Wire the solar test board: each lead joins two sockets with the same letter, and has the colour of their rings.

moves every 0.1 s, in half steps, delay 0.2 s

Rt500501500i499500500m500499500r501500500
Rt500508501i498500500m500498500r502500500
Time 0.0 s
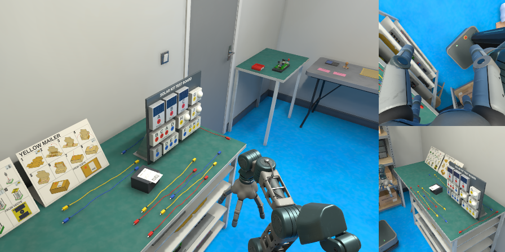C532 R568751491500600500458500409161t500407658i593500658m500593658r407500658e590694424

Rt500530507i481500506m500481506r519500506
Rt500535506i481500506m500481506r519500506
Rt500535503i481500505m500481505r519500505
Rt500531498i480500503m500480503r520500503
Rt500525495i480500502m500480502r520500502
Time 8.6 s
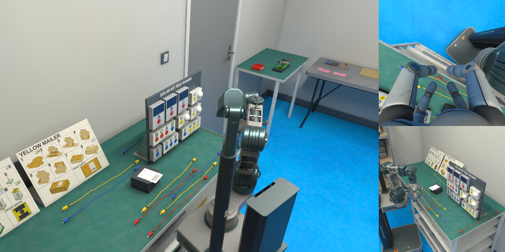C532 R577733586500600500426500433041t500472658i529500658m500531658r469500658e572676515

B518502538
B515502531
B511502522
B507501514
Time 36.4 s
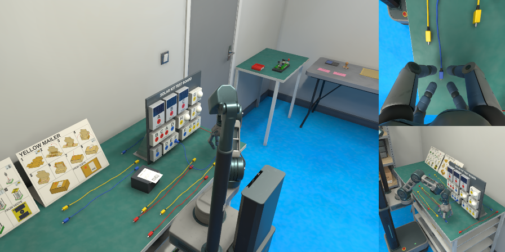C532 R560785648499600498482502598040t500471658i528500658m500530658r469500657e561689584

R499540497
R501528498
R500518500
hold
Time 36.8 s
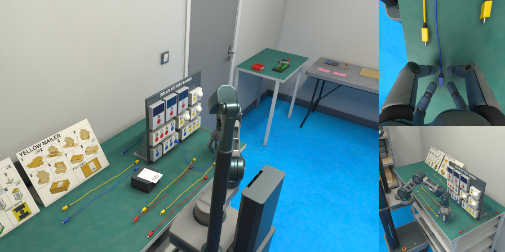C532 R560794648499600498482502598040t500471658i528500658m500530658r469500657e561691588

hold
hold
R500498500
hold
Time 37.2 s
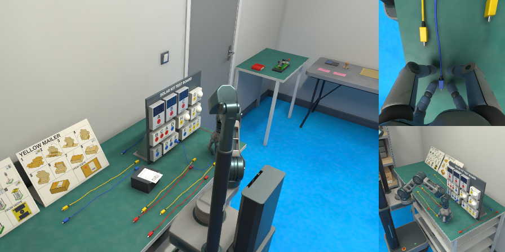C532 R560796648499600498482502598040t500471658i528500658m500530658r469500657e561692589

R500498500
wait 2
Rm500493501r507500501
hold
Rm500492501r507500501
Rm500490499r508500500
Rr509500499
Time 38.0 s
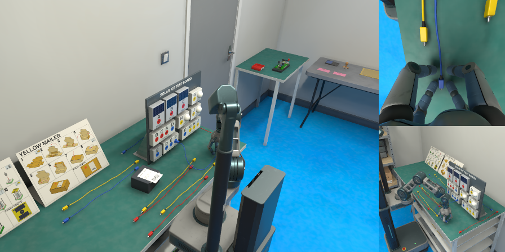C532 R560796648499600498482501598036t500471658i528500658m500526659r474500658e561692588

Rm500494499
Rm500492498r511500498
Rm500489496r512500497
Rm500486494r513500496
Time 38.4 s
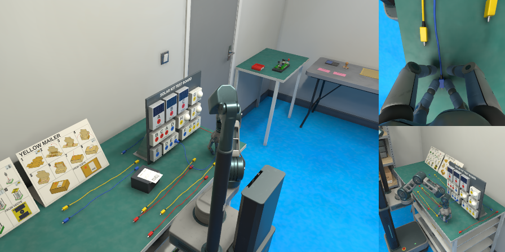C532 R560796648499600498482501598030t500471658i528500658m500520659r480500659e561692588

R498500499500502500500m500484492r516500493
Rm500483492r516500492
hold
R500496500500498500500
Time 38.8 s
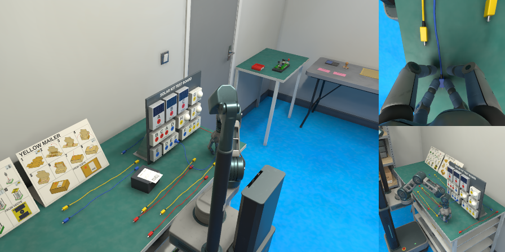C532 R560796648499600498482501598028t500471658i528500658m500518659r481500660e561692588

R502474501503486499500
R504446502503476499500
R506420502505468498500
R510406508506466496500
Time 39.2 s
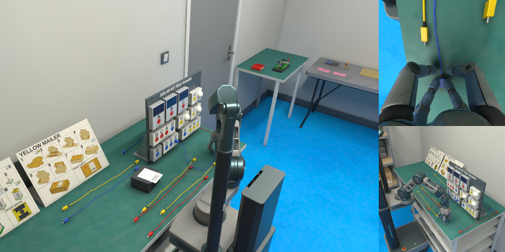C532 R560794649500600499479501598028t500471658i528500658m500518659r481500660e561691587

R511398511508468497500e508476460
R512396512510470498500
R517398516512470496500
R515400521512472496500
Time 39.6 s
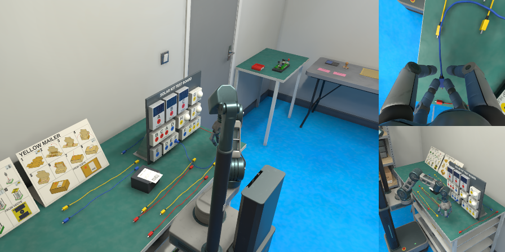C532 R561775650501600504456497590028t500471658i528500658m500518659r481500660e562685580

R515406530514470497500
R520414541516470498500
R521440554518470499500
R515470567520468500500
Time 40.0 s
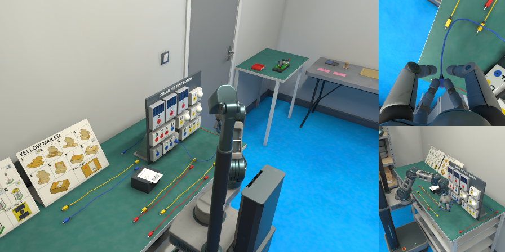C532 R565754655501599514438490578028t500471658i528500658m500518659r481500660e563682574

R510508580519470501500
R500538582518470503500
R480560570518470503500
R458566548516468504500e509526521
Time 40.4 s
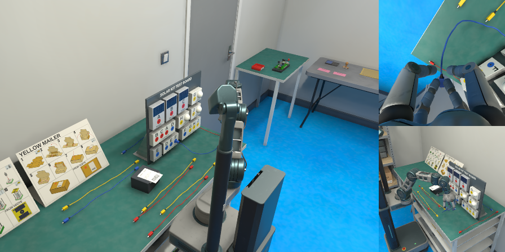C532 R568746668497596527422481560028t500471658i528500658m500518659r481500660e566685579

R434558512514468504500e501508498
R418550483511468505500
R413550466511468505500
R417554461508468506500
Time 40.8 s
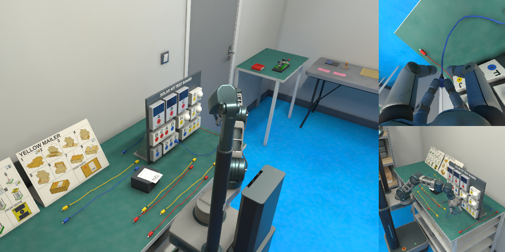C532 R560758679488593535411474538028t500471658i528500658m500518659r481500660e567691585

R423564466508468506500
R425568473508468508500
R423568481508468508500
R425562488506468507500
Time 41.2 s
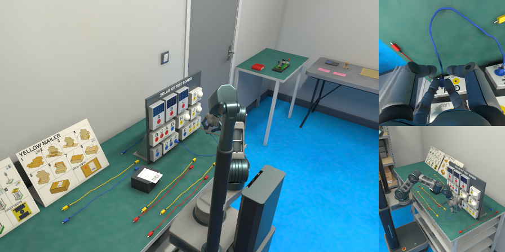C532 R542770672476590537406469514028t500471658i528500658m500518659r481500660e565688581

R430550497505472504500
R438534502503476503500
R452520506501482503500
R465512505502488501500
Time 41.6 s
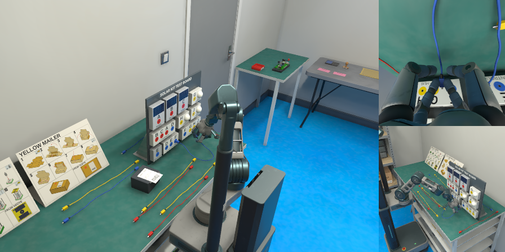C532 R526783669465587534407465492028t500471658i528500658m500518659r481500660e562693585

R481506503500494500500
R491500501
R497500501
hold
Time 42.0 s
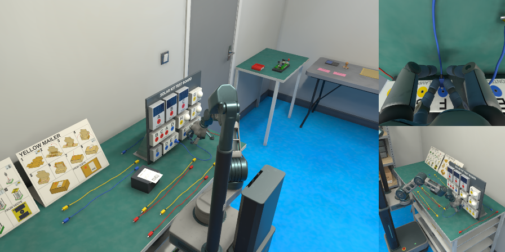C532 R518786670461587531408465482028t500471658i528500658m500518659r481500660e559696589

hold
R500498500
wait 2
R494498504
R485496509
R485496511
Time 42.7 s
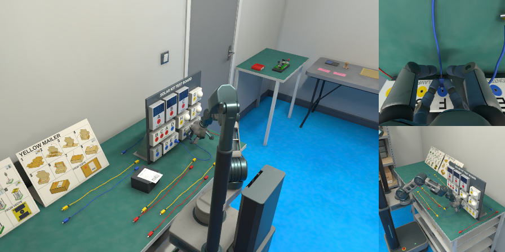C532 R518786670461587531408464482028t500471658i528500658m500518659r481500660e559696590

R488498508
R494498504501500503500
R494498504505500504500
R497496503506500507500
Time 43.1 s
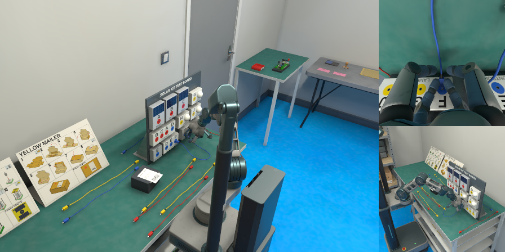C532 R515785672461587531408464482028t500471658i528500658m500518659r481500660e557697591

R495496502507500509500e513506495
R494496504507500509500m500497498r504500497
R494496504507500509500m500496497r505500496
Rm500495496r507500496
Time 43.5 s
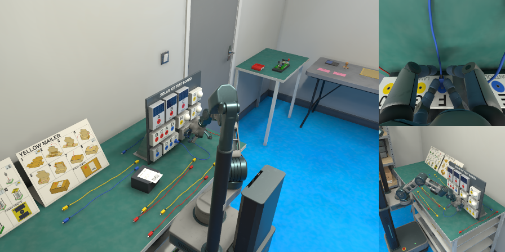C532 R515785673457584533410461481028t500471658i528500658m500518659r481500660e558697590

R494498504m500493495r511500494
Rm500491496r515500493
Rm500490496r516500492
hold
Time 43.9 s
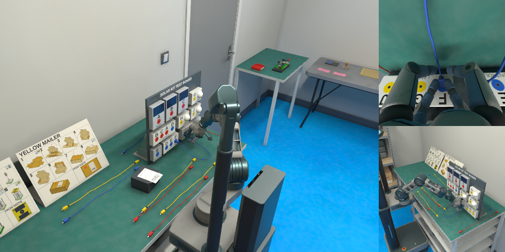C532 R515785673454581536411458480028t500471658i528500658m500518657r480500658e560698590

R493496501505500504500
R492496503506500507500
R492494503507500509500
R490494502508500512500
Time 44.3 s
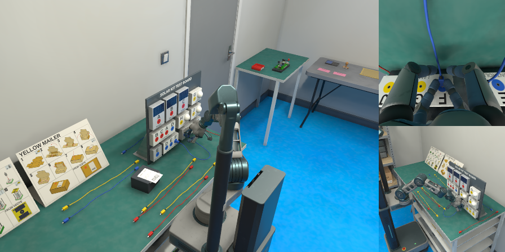C532 R515785673453581536412458480027t500471658i528500658m500517657r481500658e560697590

R490492504508498512500
R490490504509498510500
R494494504
hold
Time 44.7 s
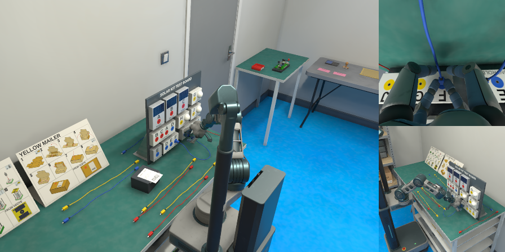C532 R514783673448575540415452478028t500471658i528500658m500518658r481500658e562698589

R496500500
hold
R496502500
R495504502
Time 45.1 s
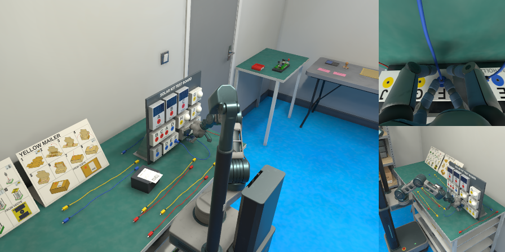C532 R513783674446573541416451477028t500471658i528500658m500518658r481500658e563698589

hold
hold
hold
Rm500507500r492500500
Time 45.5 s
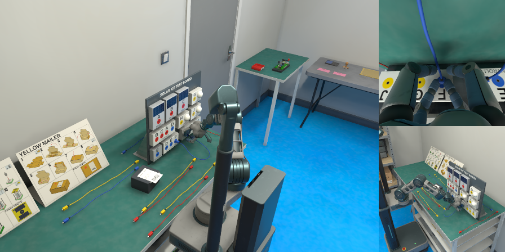C532 R513783674446573541416451477028t500471658i528500658m500518658r481500658e563698589

Rm500508499r492500499
hold
Rm500507500r495500500
Rm500507503r497500502
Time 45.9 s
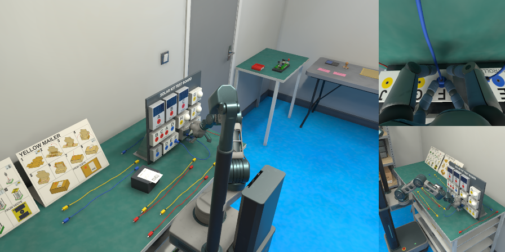C532 R513783674446573541416451477032t500471658i528500658m500522656r476500657e562698589

Rm500504504r500500503
Rm500498502r505500501
Rm500496502r507500501
R497502501m500496501
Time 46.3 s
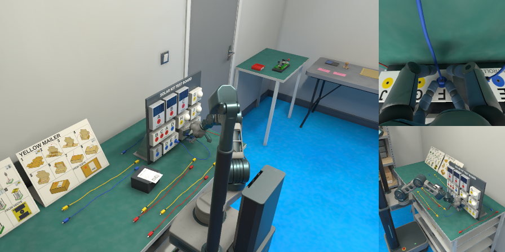C532 R513783674446573542416451477033t500471658i528500658m500523657r475500658e563698589

Rm500499502r502500500
Rm500502501r500500498
Rm500504500r496500499
R500502500501500503500m500507499r493500499
R506496496509498510500m500508499r493500499
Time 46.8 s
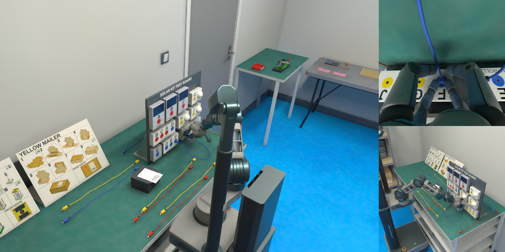C532 R513783674446573542416451477030t500471658i528500658m500520659r478500659e562698589

R512488492516494520500m500508499
R515484489519494523500m500504500r499500500
R516486492517494522500m500499500r503500500
R509492493512496514500m500497500r504500500
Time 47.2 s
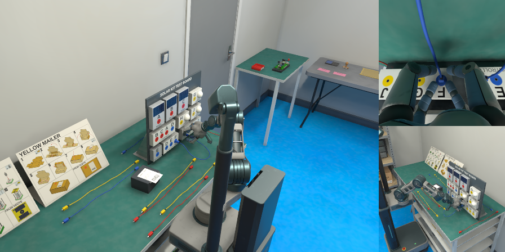C532 R513782673440567544420447472037t500471658i528500658m500527657r472500657e566699589

R505498498506498507500m500497500
hold
hold
hold
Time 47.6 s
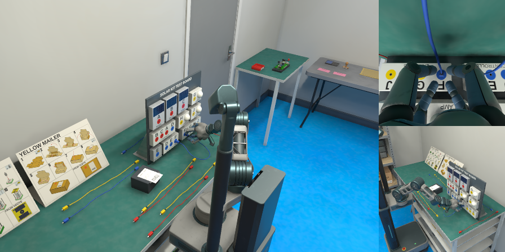C532 R515780672432556548427441465035t500471658i528500658m500525657r475500657e571701588

hold
Rt500511500i492500501m500492501r508500501
Rt500513501
Rt500512500i492500501m500493500r507500500
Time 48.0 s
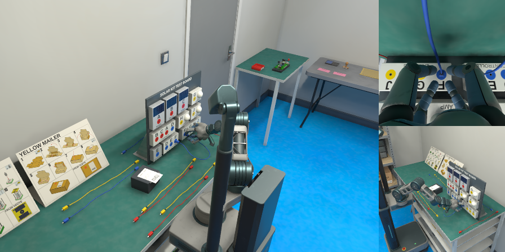C532 R516780672432555548427441465034t500472658i528500658m500524657r476500657e571702588

Ri492500500
Rt500503499i492500499
Ri490500499
Ri493500499
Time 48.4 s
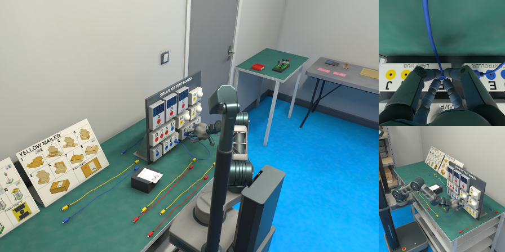C532 R516780672432555548427441465013t500485658i518500659m500517658r483500658e571702588

Rt500502500i490500498
Rt500503499i487500495
Rt500504499i485500493
Rt500504498i484500491
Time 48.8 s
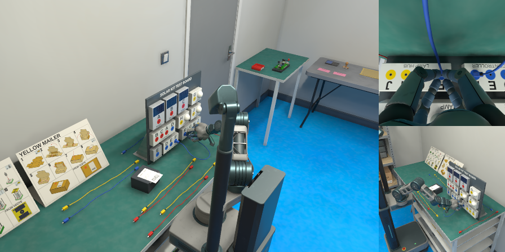C532 R516780672432556548427441465012t500485658i513500660m500516658r484500658e571702588

Rt500505497
hold
hold
R497500503
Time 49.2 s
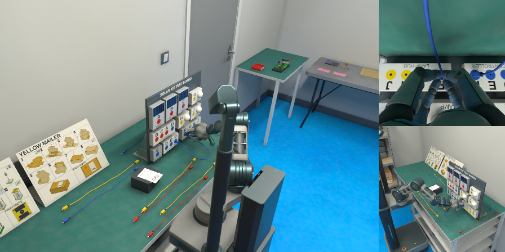C532 R516780672432556548427441465011t500486658i512500659m500516658r484500658e572702588

R496500505
R493500506
R491500505
R490500504
hold
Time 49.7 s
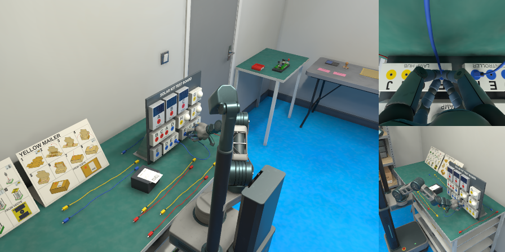C532 R516780672432556548427441465012t500486657i511500659m500516658r484500658e571702589

hold
R488502502t500501501i496500498
R484502502i495500497
R483502504i493500495
R482500506t500504499i491500495
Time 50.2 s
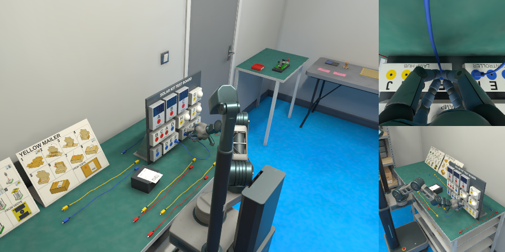C532 R515780672432556548427441465013t500485658i513500659m500516658r484500658e571702589

R484500506t500507496i489500494
R484500506t500508495i488500494
R484500506
Rt500504498i497500500
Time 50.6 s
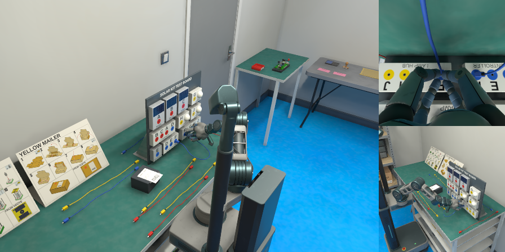C532 R514780673433556548427441465013t500484659i511500657m500516658r484500658e570702589

Rt500505498i496500500
Rt500507498i494500500
Rt500509497i492500499
Rt500511495i490500497
Rt500512494i489500495
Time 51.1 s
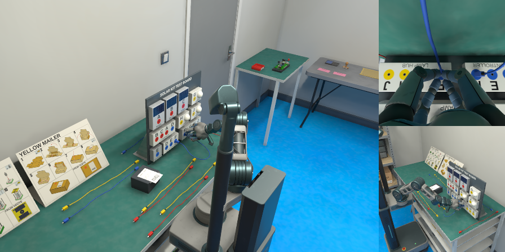C532 R514780673433556548427441465013t500484658i512500659m500516658r484500658e570702589

R489502506
R494500504
R502502501
R508502497
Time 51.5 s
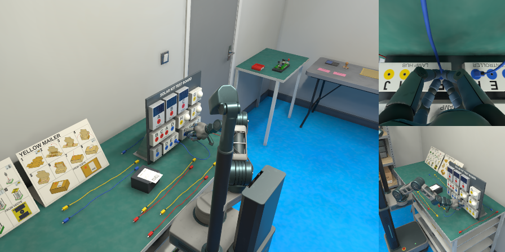C532 R514780673432556548427441465012t500485658i511500659m500516658r484500658e570702589

R506502496
R506502496t500501499i498500497
Ri500500498
R507502499t500502498i501500498
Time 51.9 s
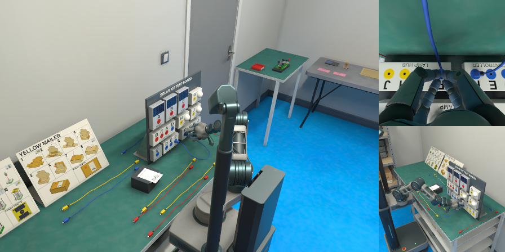C532 R514780672432555548427441464012t500486658i511500659m500516658r484500658e571702589

Rt500504497i497500497
Rt500504497i494500497
Rt500503498i492500497
R498500499t500500501i493500498
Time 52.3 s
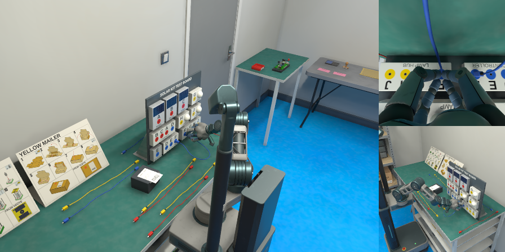C532 R515780672432555548427441465011t500487657i512500658m500516658r484500658e571702589

Rt500484501i508500500m500508499r492500499
Rt500484501i508500500
Rm500508499r492500499
R498500499i508500500m500509501r491500501
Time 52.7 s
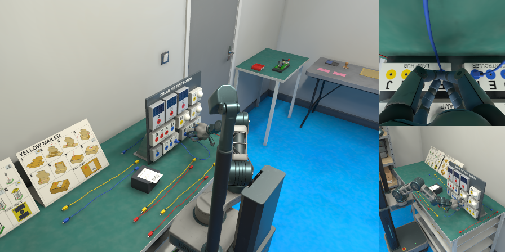C532 R516780672432555548427441465015t500484656i509500656m500518658r482500657e571702588

Ri508500500m500507501r493500501
Ri509500500
Ri508500501m500502500
hold
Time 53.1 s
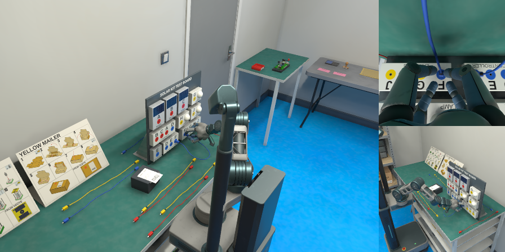C532 R516780672432555548427441465038t500472657i520500657m500528657r472500657e571702588

hold
hold
R502502501
hold
R502502501
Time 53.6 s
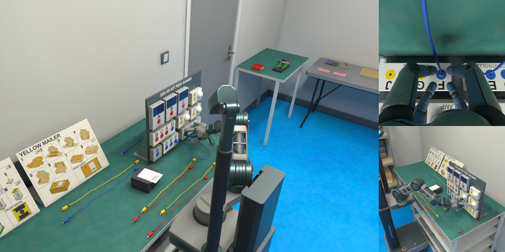C532 R515780672432555548427441465040t500472657i528500658m500530658r470500658e571702588

hold
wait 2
Rt500513501i492500501m500493501r507500501
hold
Rt500512500i492500501m500493501r508500501
